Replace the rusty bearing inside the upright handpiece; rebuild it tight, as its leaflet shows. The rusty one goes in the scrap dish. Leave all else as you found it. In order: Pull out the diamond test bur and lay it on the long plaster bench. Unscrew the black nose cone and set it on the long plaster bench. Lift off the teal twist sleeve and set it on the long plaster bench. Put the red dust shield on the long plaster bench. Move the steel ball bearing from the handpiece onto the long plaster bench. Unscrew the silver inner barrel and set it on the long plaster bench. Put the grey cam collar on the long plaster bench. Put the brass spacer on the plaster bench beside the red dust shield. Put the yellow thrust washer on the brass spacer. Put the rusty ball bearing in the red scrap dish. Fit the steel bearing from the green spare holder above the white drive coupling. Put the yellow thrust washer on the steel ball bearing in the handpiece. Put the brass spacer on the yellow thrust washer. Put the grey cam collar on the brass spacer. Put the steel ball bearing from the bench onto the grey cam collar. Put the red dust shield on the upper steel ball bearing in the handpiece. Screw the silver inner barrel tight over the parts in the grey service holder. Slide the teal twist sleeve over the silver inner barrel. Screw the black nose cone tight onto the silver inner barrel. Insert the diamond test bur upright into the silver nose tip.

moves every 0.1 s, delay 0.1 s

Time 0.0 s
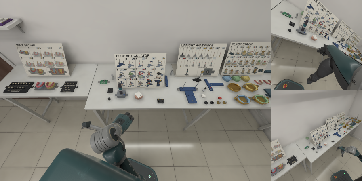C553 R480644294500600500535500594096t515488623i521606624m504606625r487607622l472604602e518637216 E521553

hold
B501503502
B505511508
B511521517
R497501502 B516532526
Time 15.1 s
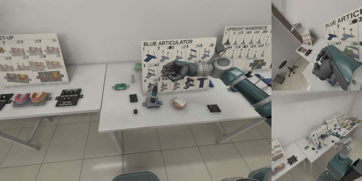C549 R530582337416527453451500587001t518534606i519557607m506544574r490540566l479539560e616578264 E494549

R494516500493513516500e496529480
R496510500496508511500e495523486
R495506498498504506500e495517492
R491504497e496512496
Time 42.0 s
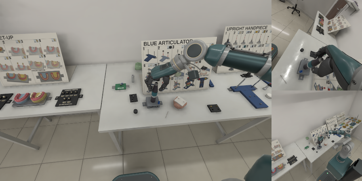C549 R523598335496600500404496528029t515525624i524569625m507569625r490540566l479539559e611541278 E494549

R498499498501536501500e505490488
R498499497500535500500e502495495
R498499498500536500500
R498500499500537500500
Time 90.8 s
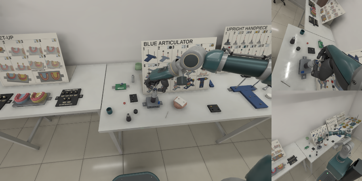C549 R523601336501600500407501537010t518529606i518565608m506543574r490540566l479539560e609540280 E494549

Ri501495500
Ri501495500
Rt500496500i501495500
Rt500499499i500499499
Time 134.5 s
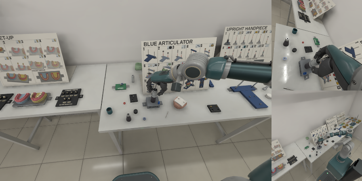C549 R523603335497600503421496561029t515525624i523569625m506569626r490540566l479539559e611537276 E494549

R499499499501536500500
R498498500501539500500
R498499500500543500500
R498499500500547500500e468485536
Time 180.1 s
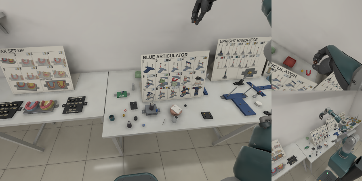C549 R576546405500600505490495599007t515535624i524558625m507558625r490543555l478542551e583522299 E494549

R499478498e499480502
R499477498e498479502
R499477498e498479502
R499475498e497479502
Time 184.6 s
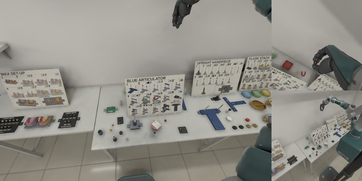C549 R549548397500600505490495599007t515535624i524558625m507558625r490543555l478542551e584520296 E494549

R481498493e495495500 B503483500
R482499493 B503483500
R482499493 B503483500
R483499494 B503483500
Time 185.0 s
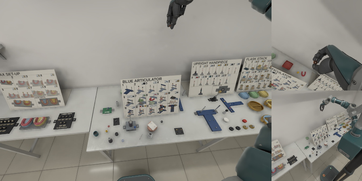C549 R542548395500600505490495599007t515535624i524558625m507558625r490543555l478542551e582517296 E494549

R483500494 B502483499
R482500494 B502484499
R483499494t499512497m499494498 B503484500
R483499494 B503484501
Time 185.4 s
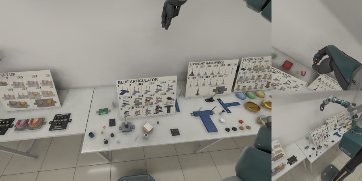C549 R534548393500600505490495599007t515535624i524558625m507558625r490543555l478542551e580516297 E494549

R484499495 B502485500
R485499495e494496501 B502486500
R485499494e494496501 B502486500
R485499494500499500500e495498502 B503487500
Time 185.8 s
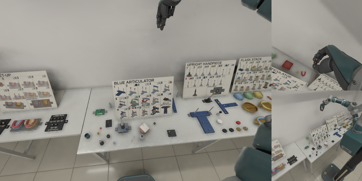C549 R528548391500600505490495599007t514536625i524558625m506559626r490543555l478542551e578515297 E494549

R487500495e495499502 B502488500
R488500496m500492496 B502488500
R488499495 B502488500
R489498495 B502490500
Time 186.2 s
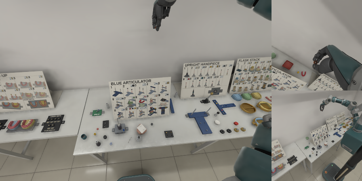C549 R524548390500600505489495599007t514536625i524558625m506559625r490543555l478542551e576513297 E494549

R490499496 B501491500
R490500496 B501492500
R491499496 B501493500
R493499497 B501494500
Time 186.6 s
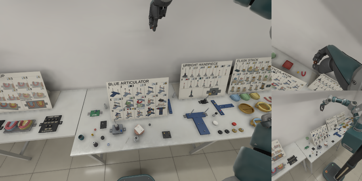C549 R520548389500600505489495599007t514536625i524558625m507558625r490543555l478542551e575513298 E494549

R493499497 B501494500
R494500497t501512496m499493497 B501495500
R496500498 B501497500
R497499498 B500498500
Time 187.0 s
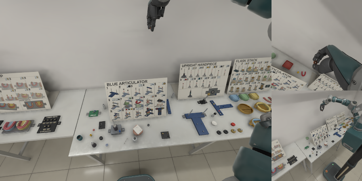C549 R518548388500600505489495599007t514536625i524558625m506558625r490543555l478542551e574512298 E494549

R497499498
B500499500
R500499497 B501500500
R500500497 B503500500
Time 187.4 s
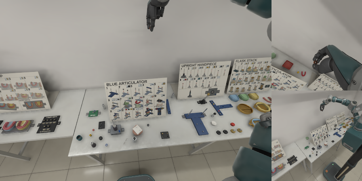C549 R517548388500600505489495599007t515536625i524558625m506558625r490543555l478542551e574512298 E494549

R499500496 B504500500
R498500495 B505499500
R499499493 B506499500
R500498491 B507499500
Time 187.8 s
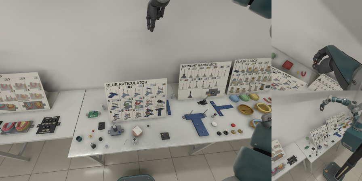C549 R517548387500600505489495599007t515536625i524558625m506558625r490543555l478542551e575512297 E494549

R499499490 B508499500
R498500489 B508499500
R498500489 B509499500
R499499488e505496494 B511499500
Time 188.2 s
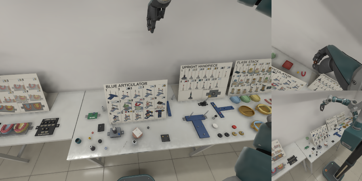C549 R517548383500600505489495599007t515536625i524558625m506558625r490543555l478542551e577512296 E494549

R499499486 B512499500
R499500486 B513499499
R499499486 B513499500
R498499485 B514498500
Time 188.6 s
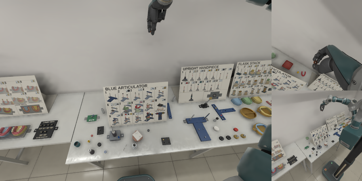C549 R517548378500600505489495599007t515536625i524558625m506558625r490543555l478542551e580510293 E494549

R498500483 B514498500
R499499483 B515498500
R499499483 B516498500
R498499482 B516498500
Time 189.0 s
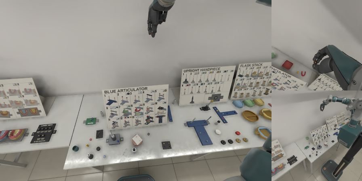C549 R517548372500600505489495599007t515536625i524558625m506558625r490543555l478542551e583510290 E494549

R498499482 B517498500
R498499482e507497492 B517498500
R498499482e507497491 B517498500
R499500481 B517499500
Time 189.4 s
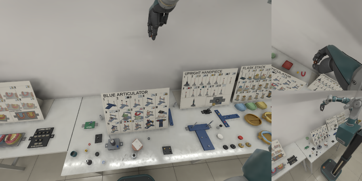C549 R517548364500600505489495599007t515536625i524558625m506558625r490543555l478542551e587508286 E494549

R499500481 B517498500
R498500482 B517498500
R499499482 B517498500
R499499481 B517498499
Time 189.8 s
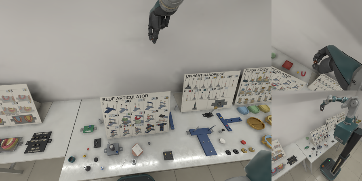C549 R517548357500600505489495599007t515536625i524558625m506558625r490543555l478542551e589508283 E494549

R498499482 B517498500
R498499482 B516498500
R498500483e505498492 B516498500
R498500483 B515498500
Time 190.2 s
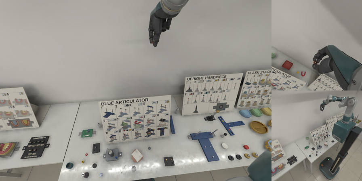C549 R517548350500600505489495599007t515536625i524558625m506558625r490543555l478542551e592508281 E494549

R499499484 B515499500
R499499484 B514499500
R498499485 B514499500
R499500486 B513498500
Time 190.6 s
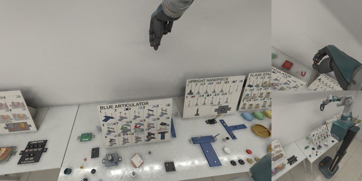C549 R517548343500600505489495599007t515536625i524558625m506558625r490543555l478542551e594507278 E494549

R499500487 B512498500
R499500488 B511499500
R498499488 B510499500
R498499489 B509499500
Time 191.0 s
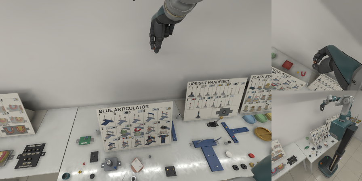C549 R517548338500600505489495599007t515536625i524558625m506558625r490543555l478542551e595508276 E494549

R498499490 B508499500
R499500491 B507499500
R499500493 B506499500
R499500494e502498496 B505500500
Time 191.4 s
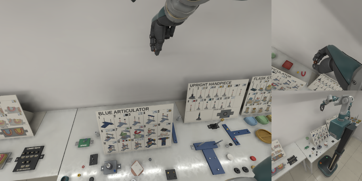C549 R517548335500600505489495599007t515536625i524558625m506558625r490543555l478542551e596508275 E494549

R499499495 B504500499
R498499496 B503500500
hold
R499500498
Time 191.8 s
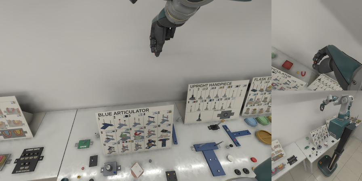C549 R517548334500600505489495599007t515536625i524558625m506558625r490543555l478542551e596507274 E494549

hold
hold
hold
hold
R498501500500496500500
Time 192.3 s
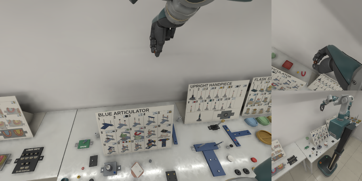C549 R517548334500600505489495599007t515536625i524558625m506558625r490543555l478542551e596507274 E494549

R496503501499491499500
R493507504497482498500t499511496
R490511506496473498500
R490513507496469497500
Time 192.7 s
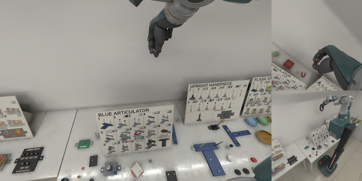C549 R515550335501600503475498597007t515536625i524558625m506558625r490543555l478542551e597510276 E494549

R490514507497468497500e501516513
R489516507497467496500e498514515
R488518506498467496500
R488520506498468496500
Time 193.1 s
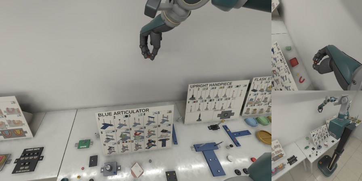C549 R511556338506600498433505574007t514536624i524558625m506558625r490543555l478542551e597516282 E494549

R489522506499468495500
R489524506500467495500
R489527506500467495500e485515522
R489529506501468495500e483514521
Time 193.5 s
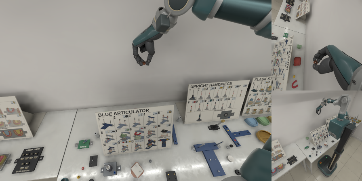C549 R507566342513599501407512535007t514536624i524558625m506558625r490543555l478542551e593524292 E494549

R489531505501468495500e482517522
R489532505502467495500e481519522
R490533505503467495500e480519521
R490534505503467496500e480519519
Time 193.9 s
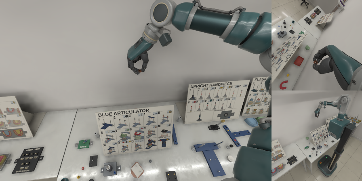C549 R503579345518598510403519488007t514536624i524558625m506558625r490543555l478542551e585530301 E494549

R490535505503468496500e479519518
R491540504504468496500e480520516
R492543504505470497500e482522514
R494540503504477498500e487521510
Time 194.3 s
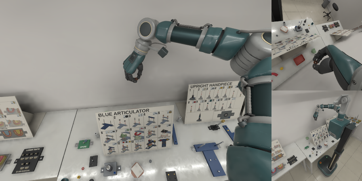C549 R499595348516596523421526445007t514536624i524558625m506558625r490543555l478542551e576538309 E494549

R496535501502486498500e489518508
R497535499501494499500e494517505
R498539499e496519504
R500543499t501511496e496522504
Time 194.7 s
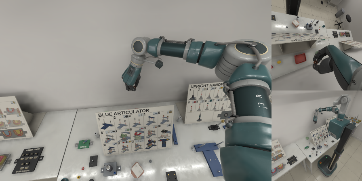C549 R498612349512595529436530429007t514536624i524558625m506558625r490543555l478542551e572546312 E494549

R500545499e496522503
R499544499
R498540498
R499531499
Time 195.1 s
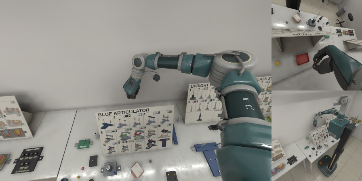C549 R498630349512595529436530429007t515536624i524558625m506558625r490543555l478542551e570554313 E494549

R500523498
R499512498
hold
hold
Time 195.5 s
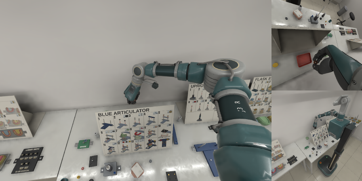C549 R498641349512595529436530429007t515536624i524558625m506558625r490543555l478542551e569560313 E494549

hold
hold
R500508500500499500500
R499520501e494510501
R499533502e491516501
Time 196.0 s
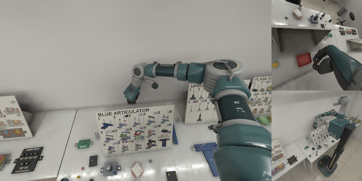C549 R498642349512595529437530429007t515536624i524558625m506558625r490543555l478542551e569561314 E494549

R498540502e488522501
R499542502e489526499
R499539502e486525500
R497535500
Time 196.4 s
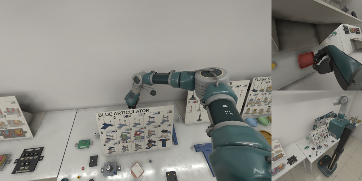C549 R498659351512595529437530428007t515536624i524558625m506558625r490543555l478542551e564571314 E494549

R495531498
R495526498
R496521498
R497519499
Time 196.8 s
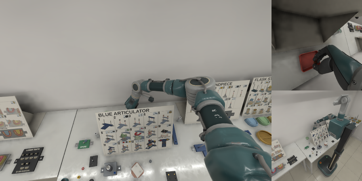C549 R496674351512595529437530428007t515536624i524558625m506558625r490543555l478542551e558581313 E494549

R498518499
R499517499
R500513499e493507499
R500510498
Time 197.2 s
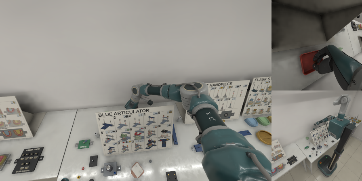C549 R496682351512595529437530428007t515536624i524558625m506558625r490543555l478542551e555586312 E494549

R499506499t500508498m500495498
R499504499t500503499i500499499m500498499
Rt500499500i500501500m500501500
Rt500499500i500502500
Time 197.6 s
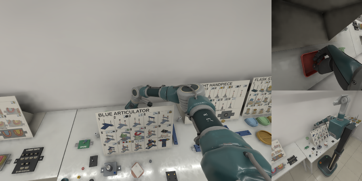C549 R496684351512595529437530428008t514535624i524558625m506558625r490543555l478542551e554587312 E494549

Rt500499500i500502500m500502500
Rt500498500i500503500m500502500
Rt500495500i500504500m500505500r500499501l500499501
Rr500499502l500500503
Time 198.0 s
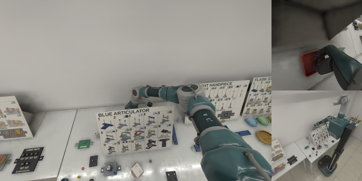C549 R496684351512595529437530428012t514533624i524561625m506561625r490543555l478542551e554587312 E494549

Rt501497500r500498506l500499504
Ri500501500r500499504l501498506
Rr500498507
Rm501500500r500499505l501499502
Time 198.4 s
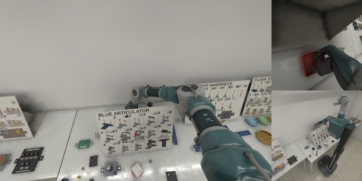C549 R496684351512595529437530428020t515529624i524564625m506565625r490541560l478541555e554587312 E494549

Rr500499504l500500502
hold
Rr500500501
Rl501500501
R500495499
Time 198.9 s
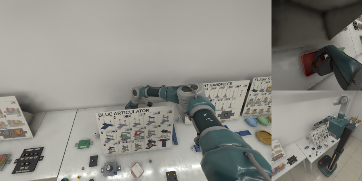C549 R496684351512595529437530428020t515529624i524564625m507565625r490540566l478540559e554587312 E494549

R501489499
R502483499
R502479499
R502477499
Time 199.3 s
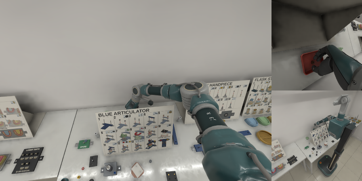C549 R497678351512595530437530428020t515529624i524564625m507565625r490540566l479540559e557583312 E494549

R503474500e509483503
R502465499e512477503
R500455499e513473503
R499448499e513472502
